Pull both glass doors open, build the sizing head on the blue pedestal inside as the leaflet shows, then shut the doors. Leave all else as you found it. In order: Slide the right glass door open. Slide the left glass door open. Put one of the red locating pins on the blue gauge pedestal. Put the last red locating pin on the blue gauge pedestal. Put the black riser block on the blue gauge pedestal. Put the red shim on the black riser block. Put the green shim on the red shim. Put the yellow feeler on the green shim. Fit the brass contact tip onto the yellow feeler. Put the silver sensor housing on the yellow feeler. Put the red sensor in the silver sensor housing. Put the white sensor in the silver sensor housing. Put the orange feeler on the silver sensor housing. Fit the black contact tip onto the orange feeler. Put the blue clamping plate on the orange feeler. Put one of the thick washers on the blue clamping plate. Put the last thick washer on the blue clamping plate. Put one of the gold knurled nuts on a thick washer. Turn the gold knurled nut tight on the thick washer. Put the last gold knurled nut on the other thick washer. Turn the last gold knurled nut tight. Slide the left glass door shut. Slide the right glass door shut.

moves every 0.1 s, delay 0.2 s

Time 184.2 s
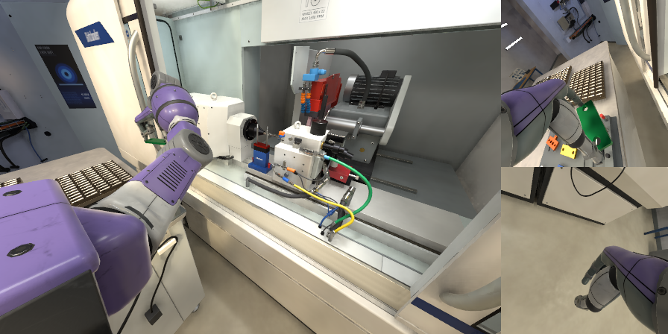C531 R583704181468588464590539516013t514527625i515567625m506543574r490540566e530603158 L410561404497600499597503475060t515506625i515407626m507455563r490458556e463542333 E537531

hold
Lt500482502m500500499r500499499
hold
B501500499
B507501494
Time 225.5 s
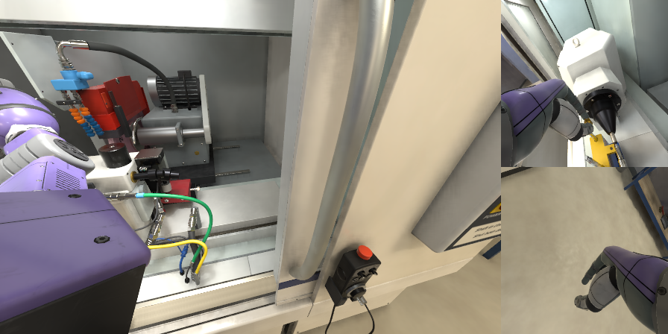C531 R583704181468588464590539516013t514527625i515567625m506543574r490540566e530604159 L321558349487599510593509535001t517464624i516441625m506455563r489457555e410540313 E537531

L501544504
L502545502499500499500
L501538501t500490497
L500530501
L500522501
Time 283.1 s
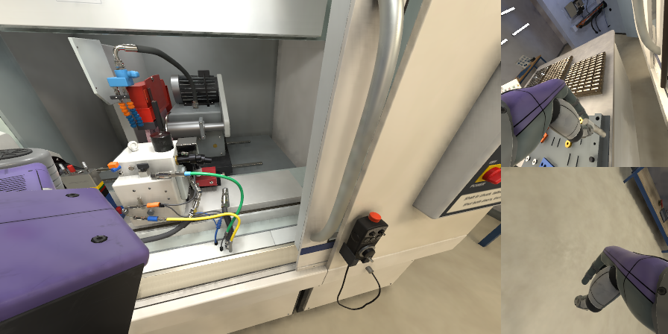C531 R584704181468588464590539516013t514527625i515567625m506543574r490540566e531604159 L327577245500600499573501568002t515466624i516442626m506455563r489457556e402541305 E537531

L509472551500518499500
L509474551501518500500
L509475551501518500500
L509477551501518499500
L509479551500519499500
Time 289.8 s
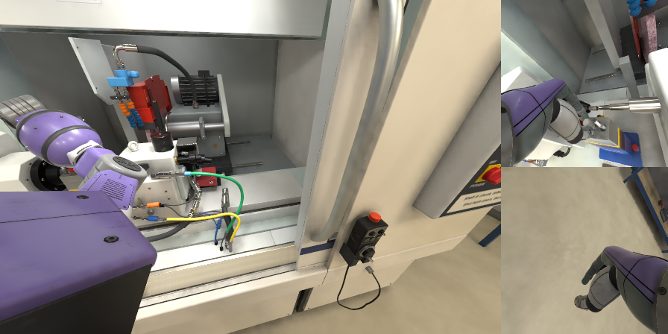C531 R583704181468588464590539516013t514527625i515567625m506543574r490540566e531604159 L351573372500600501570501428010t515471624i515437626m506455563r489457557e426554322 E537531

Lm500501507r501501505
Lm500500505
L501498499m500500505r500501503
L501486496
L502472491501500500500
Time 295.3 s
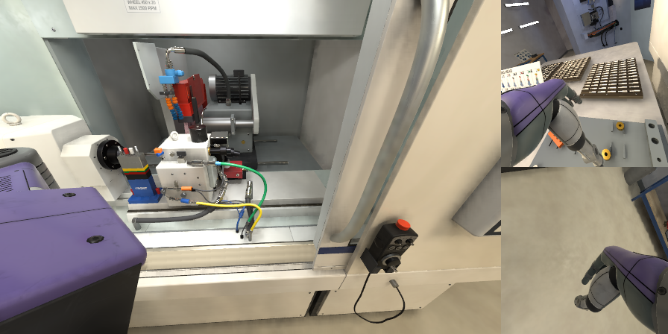C531 R583704181468588464590539516013t514527625i515567625m506543574r490540566e531604159 L340583227479597515577507564068t514510624i515397624m506457574r490460566e398538299 E537531

L508530448502485501500
L508530449502485501500
L509532449502484501500
L510531451502485501500
L511530453501485500500
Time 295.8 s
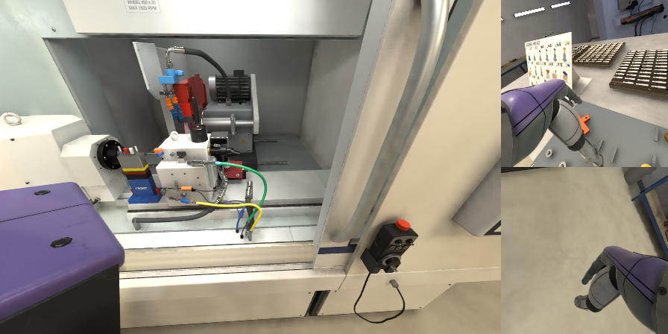C531 R583704181468588464590539516013t514527625i515567625m506543574r490540566e531604159 L344598201474596513557504582068t514510624i515397624m506457574r490460566e388533279 E537531

L509527458501486500500
L508523465501488501500
L506518473501491501500
L503510484
L501503495500498500500
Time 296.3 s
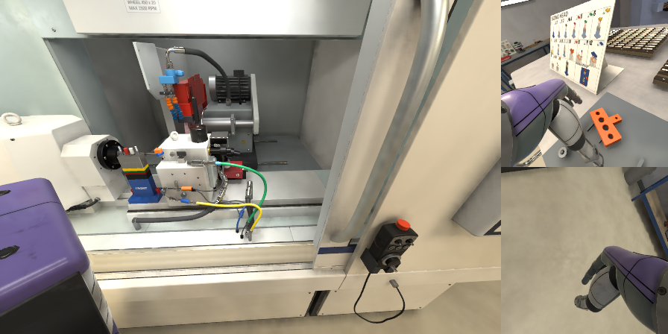C531 R583704181468588464590539516013t514527625i515567625m506543574r490540566e531604159 L349612179471595510536501593068t514510624i515397624m506457574r490460566e384535260 E537531

hold
hold
L489508504
L478516507501500499500
L473521510502500498500e500511496
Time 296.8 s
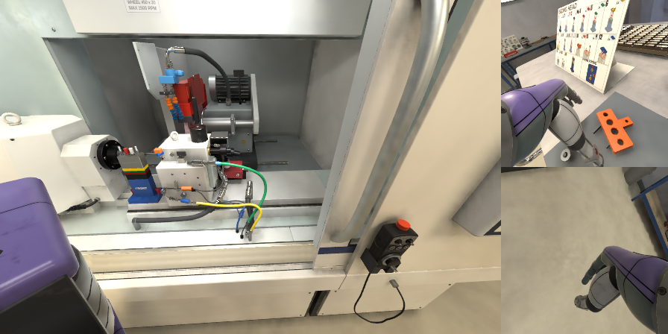C531 R583704181468588464590539516013t514527625i515567625m506543574r490540566e531604159 L349613177470595509533501594068t514510624i515397624m506457574r490460566e384535259 E537531

L477520508502500499500
L484519506501500499500
L490518503
L495516502
L498515501
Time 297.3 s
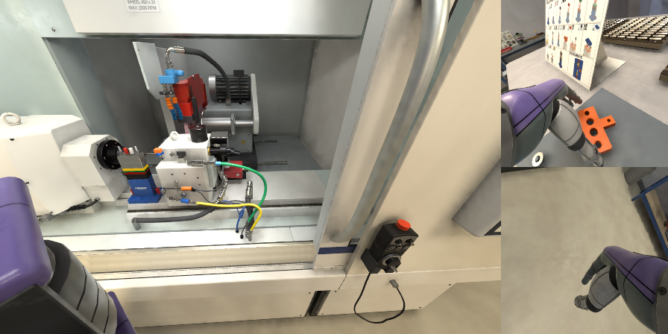C531 R583704181468588464590539516013t514527625i515567625m506543574r490540566e530604159 L339623180473595512533498594068t514510624i515397624m506457574r490460566e384540256 E537531

L499509500
hold
hold
hold
L500500500501500500500t500492501i500505501
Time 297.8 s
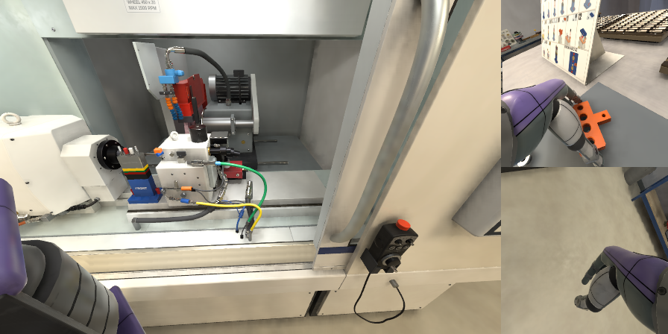C531 R583704181468588464590539516013t514527625i515567625m506543574r490540566e530604159 L338628181473595512533498594068t514510624i515397624m506457574r490460566e384542255 E537531

Li500510501
Lt500497501i500506501
Lt500497501i500502501
Lt500489502i500508502m500500498r500500499
Lt501481502i501515502m500500497r500500497
Lt501480501i501519502m500500497
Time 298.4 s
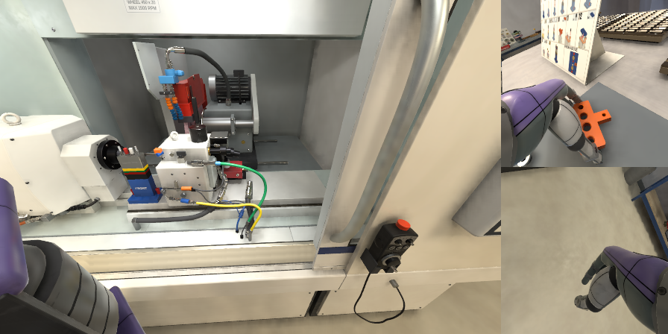C531 R583704181468588464590539516013t514527625i515567625m506543574r490540566e530604159 L338628181473595513533497594062t515506624i515401626m506457574r490460566e384542254 E537531

Lm500500497r500500497
Lt500482501m500500497r500500497
Lm500500497
Lt500482502m500500497r500500497
L500493501
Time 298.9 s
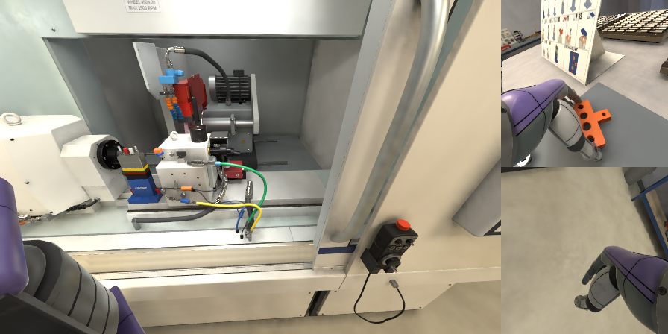C531 R583704181468588464590539516013t514527625i515567625m506543574r490540566e530604159 L338628181473595512533497594058t515503624i515403626m507456569r490460561e384542254 E537531

L500481501m500500497r500499497
L500465502
L500454507m500500497r500499498
L500453518500502500500
L499461535500506501500
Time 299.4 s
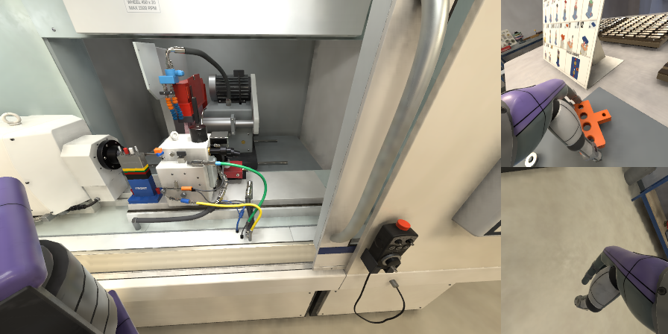C531 R583704181468588464590539516013t514527625i515567625m506543574r490540566e531604159 L338619182472595512533497594059t515503625i515403626m507456565r490459557e384536260 E537531

L499472548501508501500m500499499r500498499
L498476553501509501500
L499477553501508500500
L499478553501508500500
L499478554501508501500
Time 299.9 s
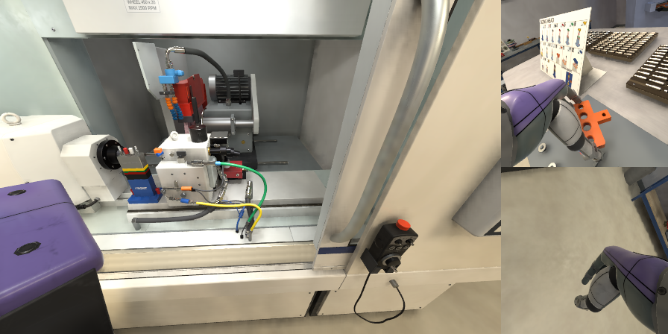C531 R583704181468588464590539516013t514527625i515567625m506543574r490540566e531604159 L337601202473595516543497590059t515503625i515403626m507456563r490457556e389534284 E537531

L499478555501509501500
L499479555501509501500
L500479556501509501500
L503480555501508501500e530519532
L504480555501508500500e531520529
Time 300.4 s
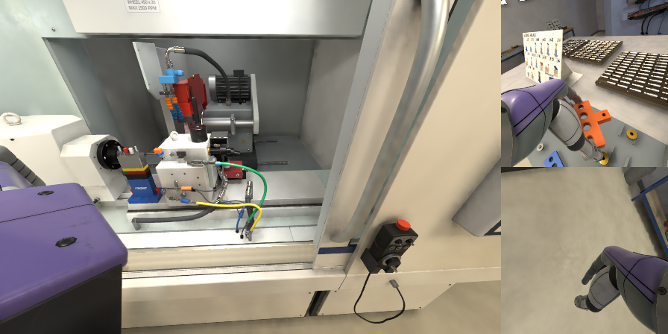C531 R583704181468588464590539516013t514527625i515567625m506543574r490540566e531604159 L337590230474594520556497583059t515503625i515403626m507455563r490457556e403541306 E537531

L505481556501509500500
L507482555501509501500
L509483556502509501500
L510484555501509501500t502482501i500517502
L512485555501509501500
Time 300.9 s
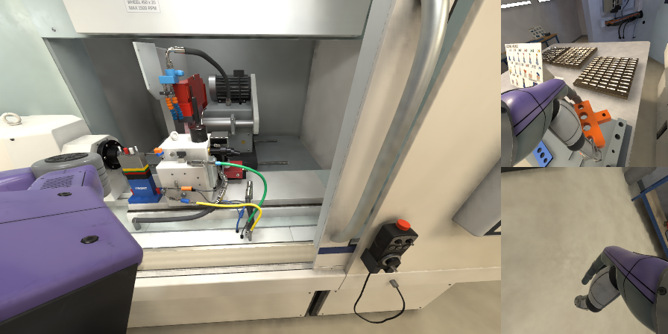C531 R583704181468588464590539516013t514527625i515567625m506543574r490540566e531604159 L340580259476594525567498574059t515503625i515403626m507455563r490457556e419550319 E537531

L513486556501509501500
L515487554501509501500e532511512
L517488555501509500500e532511510
L517489553501509500500
L517489556502509501500
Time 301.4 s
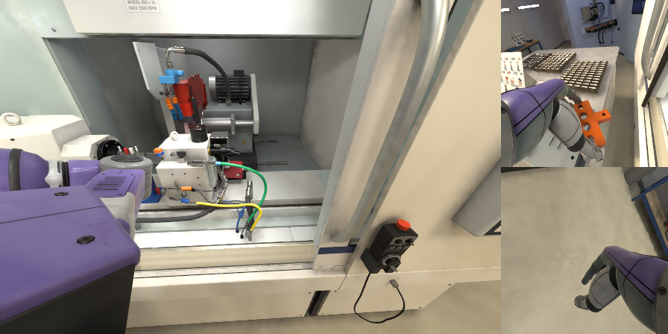C531 R583704181468588464590539516013t514527625i515567625m506543574r490540566e531604159 L347573287478593529578498563059t516503624i515403626m507455563r490457556e436556326 E537531

L517490554501509501500
L517491556501509501500
L516492556501509501500t500482502
L515492555501509501500
L514493555501509501500
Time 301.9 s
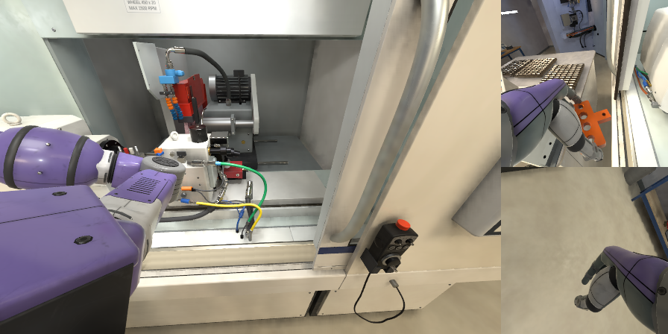C531 R583704181468588464590539516013t514527625i515567625m506543574r490540566e531604159 L356568316482592534587499550059t516503624i515403626m507455563r490457556e451558330 E537531

L513493555501509501500e514501501
L513494556501509501500
L512495556501509501500
L512495558501509501500
L511495557501508501500
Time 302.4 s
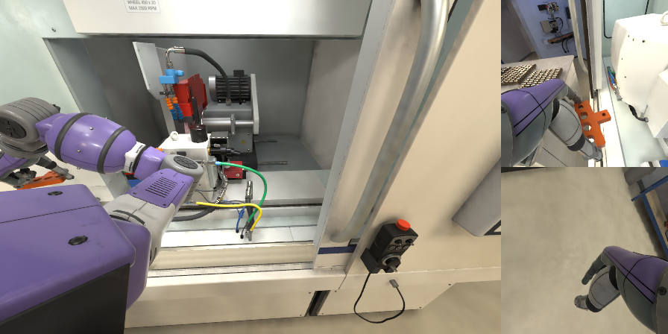C531 R583704181468588464590539516013t514527625i515567625m506543574r490540566e531604159 L363565345486592537593500536059t515503625i515403626m507455563r490457556e459557330 E537531

L511496558501508501500
L510496558502508501500
L509496558502509501500
L508497556501509501500
L508497555501508501500t499482501
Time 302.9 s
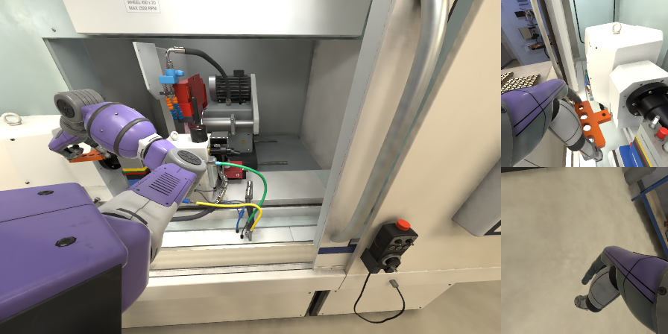C531 R583704181468588464590539516013t514527625i515567625m506543574r490540566e531604159 L369563375490591540598501522059t515503625i515403626m507455563r490457556e458553332 E537531

L508497551502508501500
L507497546502507501500
L505498537501506501500
L502498523501504500500
L500498511
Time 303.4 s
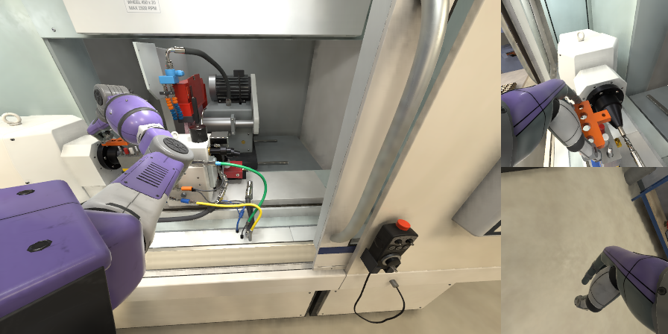C531 R583704181468588464590539516013t514527625i515567625m506543574r490540566e531604159 L373562401494591541600502509059t514503624i515403626m507455563r490457556e449544332 E537531

L499499502
hold
Lt502482502
L500502500500500499500
L500508500499499498500
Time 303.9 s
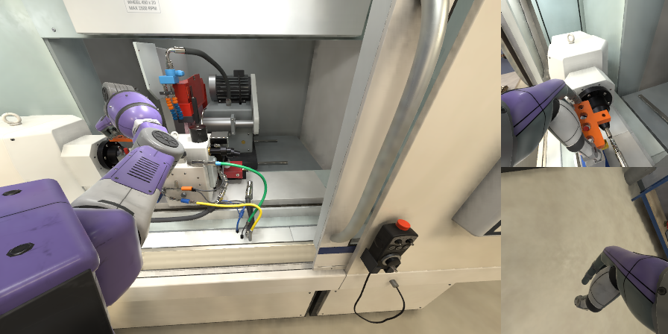C531 R583704181468588464590539516013t514527625i515567625m506543574r490540566e531604159 L374562405495591542600502506059t514503624i515403626m507455563r490457556e448543332 E537531

L499511500499498497500
L499512500499498496500
L499509499499499497500
L500504499
hold
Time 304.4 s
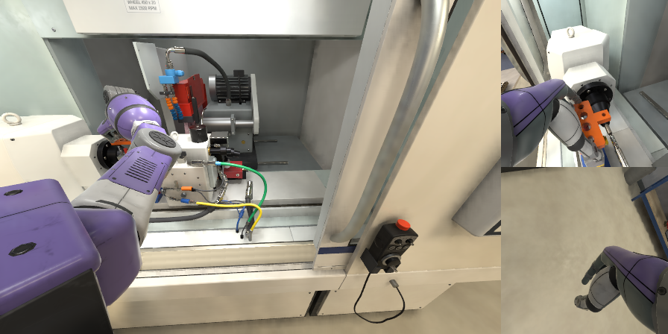C531 R583704181468588464590539516013t514527625i515567625m506543574r490540566e531604159 L374566405499591540600498508059t515503625i515403626m507455563r490457556e445543331 E537531

hold
L500500500499500500500
L501503499
L500505499499500500500
L501506500
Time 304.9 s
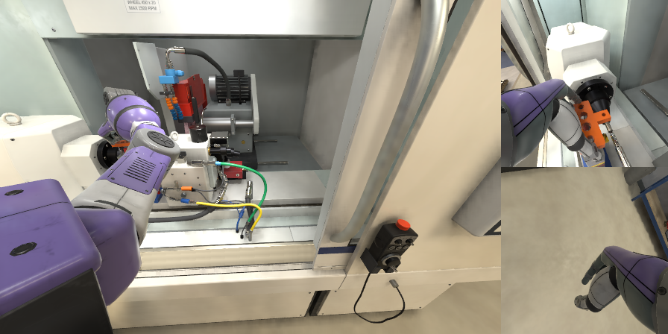C531 R583704181468588464590539516013t514527625i515567625m506543574r490540566e531604159 L374567405499592539600497508059t515503625i515403626m507455563r490457556e445543331 E537531

L500505500
L500505500
L500504499
L500503499
hold
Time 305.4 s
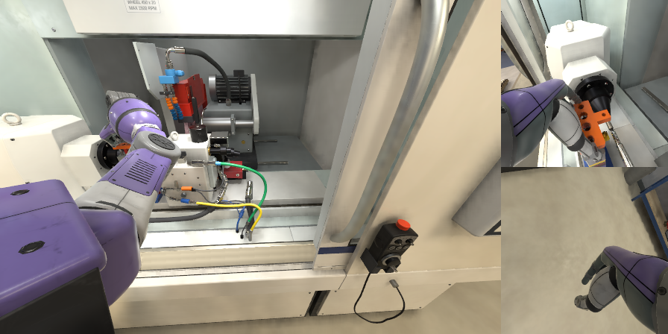C531 R583704181468588464590539516013t514527625i515567625m506543574r490540566e531604159 L374570405499592539600497508059t515503625i515403626m507455563r490457556e446545331 E537531

L500500500
hold
L500503500
L500512500
L500519500
L500519500
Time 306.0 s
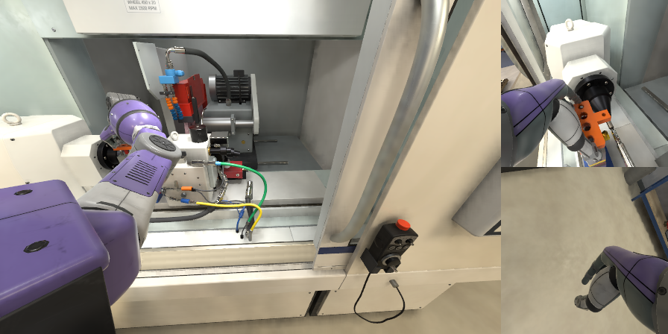C531 R583704181468588464590539516013t514527625i515567625m506543574r490540566e531604159 L374571405499592539600497508059t515503625i515403626m507455563r490457556e446546331 E537531

L500513500
hold
hold
hold
L501500500t500485501i501515502
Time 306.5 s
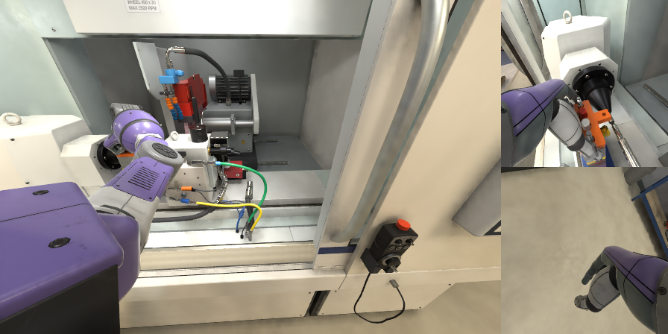C531 R583704181468588464590539516013t514527625i515567625m506543574r490540566e531604159 L374578405499592539600498508059t515503625i515403626m507455563r490457556e446550331 E537531

Lt500494501i500506501
Lt500501500i500499500
Lt500501500
Lt500502500i500499500
Lt500502500i500499500
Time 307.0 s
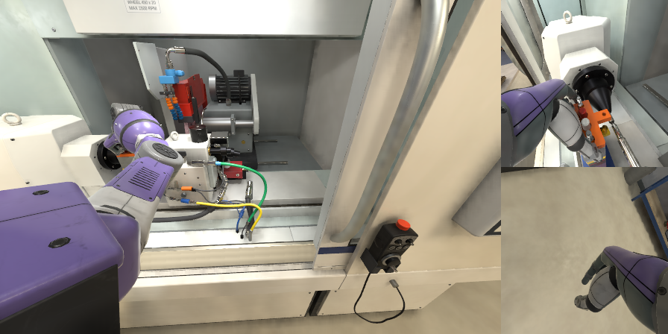C531 R583704181468588464590539516013t514527625i515567625m506543574r490540566e531604159 L374578405499592539600498508062t515505624i515400625m507455563r490457556e446550331 E537531

Lt500504499i500497499m500500501
Li500496499m500501505r500502504
Lm500502507r500501505
Li500499500m500501507r500501505
Lt501501500m500500506r500501506
hold
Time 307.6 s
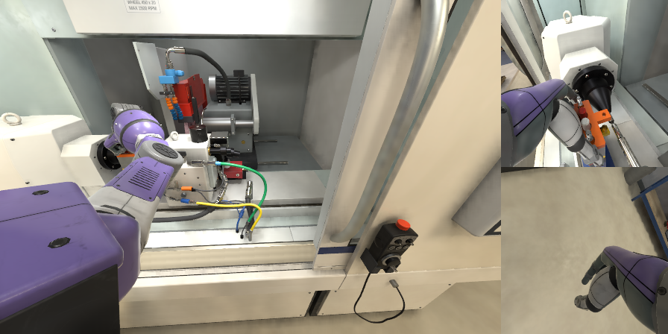C531 R583704181468588464590539516013t514527625i515567625m506543574r490540566e531604159 L374578405499592539600497508068t515509623i515395624m507457570r490458560e446550331 E537531

Lt500501500m500499503r500501504
Lr500501502
hold
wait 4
L500493495
L500483489500501499500
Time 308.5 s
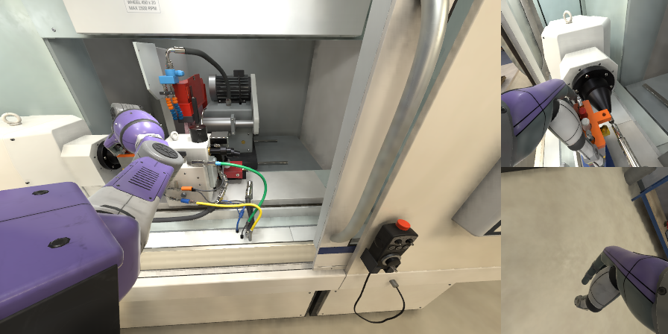C531 R583704181468588464590539516013t514527625i515567625m506543574r490540566e531604159 L374578405499592539600497508070t515511623i515396624m507456574r490460566e446550331 E537531

L501472483
L501466479e515490504
L502466479
L501469481500500500500
L500475484
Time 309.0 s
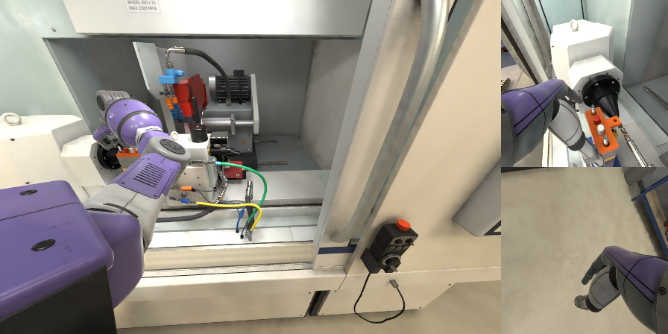C531 R583704181468588464590539516013t514527625i515567625m506543574r490540566e530604159 L374564397500592539600497507069t515511623i515396624m507456574r490460566e452546332 E537531

L500480487
L500487492
hold
hold
hold
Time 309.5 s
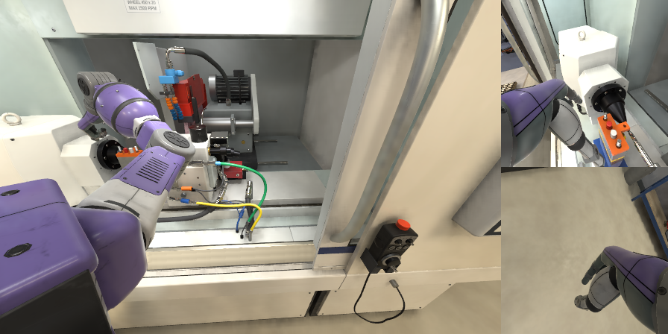C531 R583704181468588464590539516013t514527625i515567625m506543574r490540566e530604159 L374556391500592539600497507069t515511623i515396624m507456574r490460566e454543333 E537531

hold
L498501485499496499500t500495501i500502500
L495502469498492499500t500489501i500507501
L493503454497489498500t500485501i500512501
L492505448496487498500t500488500i500514500
L491506444495485497500t500489500i500512500
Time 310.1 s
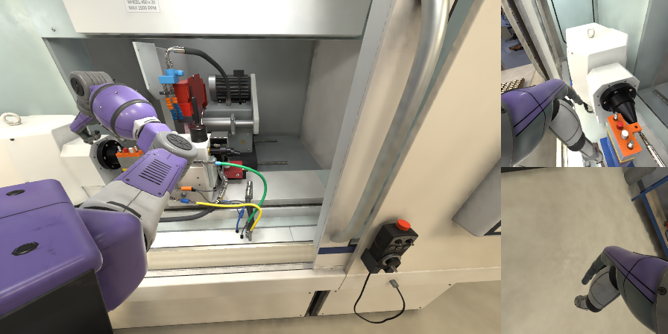C531 R583704181468588464590539516013t514527625i515567625m506543574r490540566e530604159 L373556380498593537599496516055t515500625i515404625m507456574r490460566e456546333 E537531

L491507444494485497500t500488500i500511500
L491507445494485497500t500487500i500513500
L491508445494484497500t500489500i500512500
L490509444494483497500t500491500i500512500
L490511444494482496500t500492500i500510500
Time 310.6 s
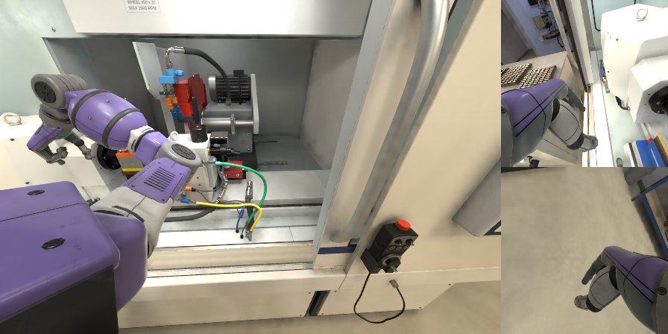C531 R583704181468588464590539516013t514527625i515567625m506543574r490540566e530604159 L368560352494596528591493542027t515482625i515424625m507456574r490460566e455552332 E537531

L491513446494481496500t500492500i500505500
L491514450494481497500t500496500i500504500
L491516452494481497500t500499499
L492517455494482496500t501495498i501508498m500500499r500500499
L492519454494483496500t500499500i500501500m499500500r500500501
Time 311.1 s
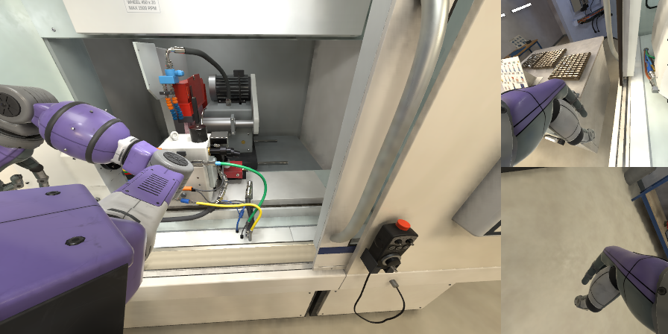C531 R583704181468588464590539516013t514527625i515567625m506543574r490540566e530604159 L363566325492598517572494569013t515473625i515434626m507456574r490460566e450556330 E537531

L491522452494483497500
L491525450495484498500i499496501m500500501r500500501
L491527450496485498500
L491528451496487497500
L491529452496487497500
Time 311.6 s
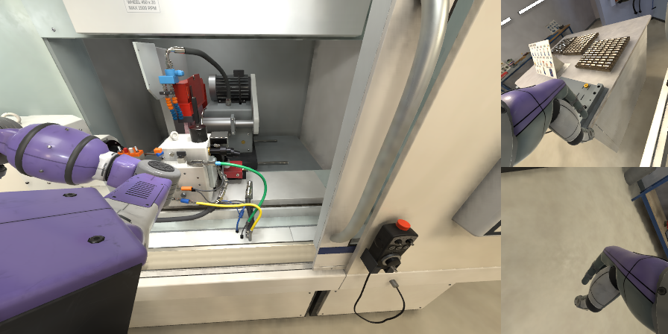C531 R583704181468588464590539516013t514527625i515567625m506543574r490540566e530604159 L359578300494600507549497587012t515473625i515434626m506456575r490460567e443560327 E537531

L492530452496488498500
L492530453496489498500
L492529455496490499500
L493526461496491499500
L494522468497492499500
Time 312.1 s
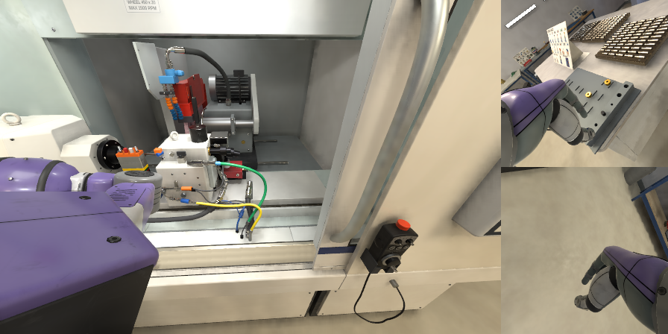C531 R583704181468588464590539516013t514527625i515567625m506543574r490540566e530604159 L355593275498600500530501595012t515473625i515434626m506456575r490460567e433563323 E537531

L495517475498493499500
L497510486
L499503495499499500500
hold
L501500501
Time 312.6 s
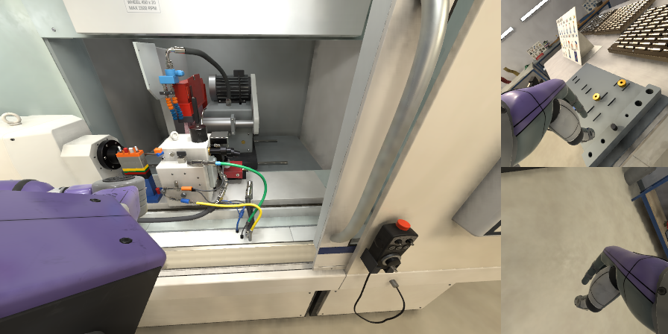C531 R583704181468588464590539516013t514527625i515567625m506543574r490540566e531604159 L353601264499600497521503598012t515473625i515434626m506456575r490460567e428564320 E537531

L499502501
L493512501
L486523502
L484529502
L485528502
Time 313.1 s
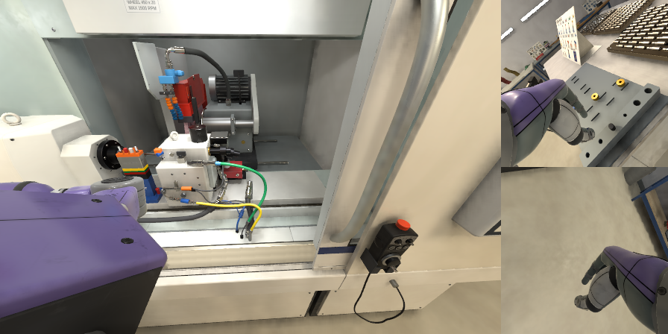C531 R583704181468588464590539516013t514527625i515567625m506543574r490540566e530604159 L350605265500600496521504598012t515473625i515434626m506456575r490460567e426565319 E537531

L490523502
L495519501
L498517500
L499515500
L500509501
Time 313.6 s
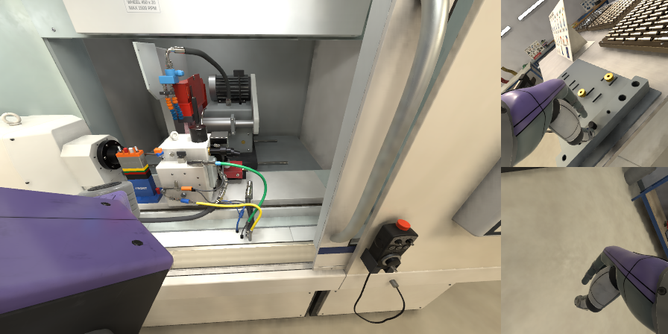C531 R583704181468588464590539516013t514527625i515567625m506543574r490540566e530604159 L346617265500600496521504598012t515473625i515434626m506456575r490460567e423566316 E537531

hold
L500500500
hold
Lt500496500i500503500
Lt500494500i500505500
Lt500494500i501506500
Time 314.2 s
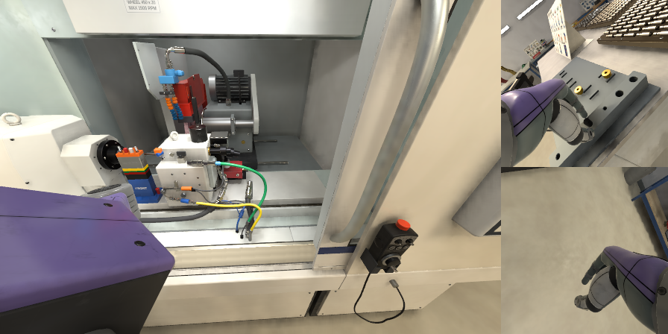C531 R583704181468588464590539516013t514527625i515567625m506543574r490540566e530604159 L346619265499600496521504598011t515472625i515435626m506456575r490460567e423567316 E537531

Lt500495500i501506500
Lt500495500i501506500
Lt500495500i500504500
Lt500496498i500505498m500500499r500500499
Lt501492497i501508497m500500497r500500497
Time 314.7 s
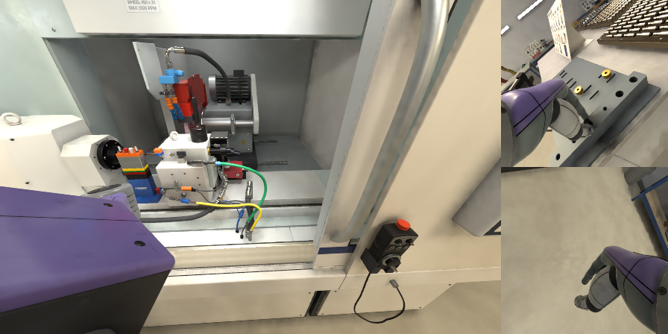C531 R583704181468588464590539516013t514527625i515567625m506543574r490540566e530604159 L346619265499600496521504598002t515466625i516441626m506456575r490460567e423567316 E537531

Lt501489495i502512495
Lt501489496i502511496m500500497r500500497
Lt501488496i502511496m500500497r500500497
Lm500500497r500500497
Lm500500497r500500497
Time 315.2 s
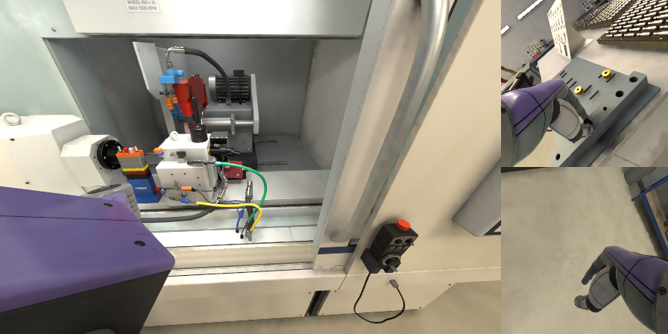C531 R583704181468588464590539516013t514527625i515567625m506543574r490540566e530604159 L346619265499600496521504598001t515465624i516442625m506456571r490460563e423567316 E537531

L500498500
L500489500t501489497m500500497r500499497
L500480500
L500474500
L500471501500501500500m500500497r500499498
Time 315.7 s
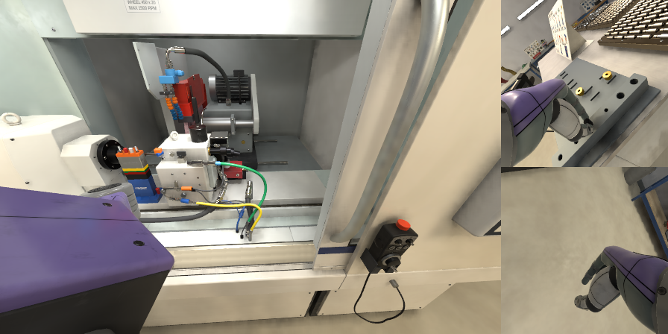C531 R583704181468588464590539516013t514527625i515567625m506543574r490540566e531604159 L346615265499600496521504598001t515465624i516442625m507456567r490459558e423566316 E537531

L500465509500504500500
L500459519500507500500
L501459530500512500500m500499498r500499499
L501461537500515500500
L500462541500516499500
